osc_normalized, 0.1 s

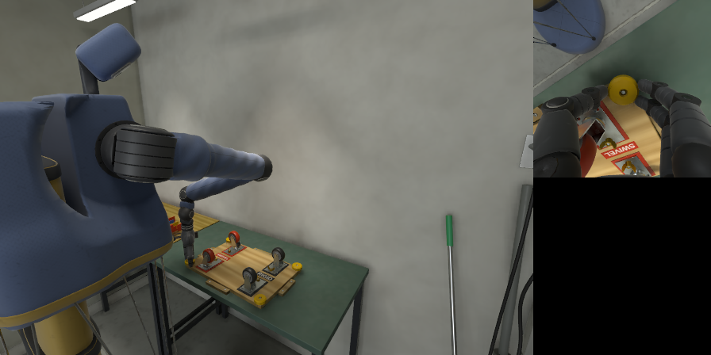R 471 229 46, 0 1 -100, 51 86 1, 46, tips 0 -35 176, 15 35 178, -15 33 178. Base. Camera -248 -880 826, 75 61 -26, 63 -78 -1

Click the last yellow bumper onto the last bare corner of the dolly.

[-0.001, 0.001, 0.016, 0.000, 0.000, 0.000, 0.35, 0.000, 0.000, 0.000, 0.000, 0.000, 0.000, 0.000, 0.000, 0.000, 0.000, 0.000, 0.000]
